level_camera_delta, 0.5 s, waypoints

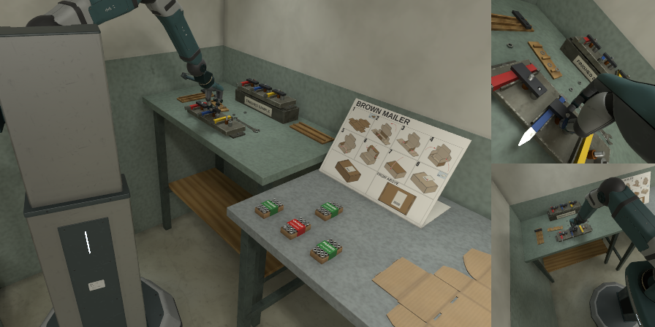R -109 613 1553, -1 100 3, 67 -1 74, 9, tips 16 29 124, 16 61 125, 6 45 63. Base. Camera 1536, 2 50 87, 100 -4 0

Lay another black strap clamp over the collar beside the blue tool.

R499508500501501500491t501516495i503484495m500500500 B500500500
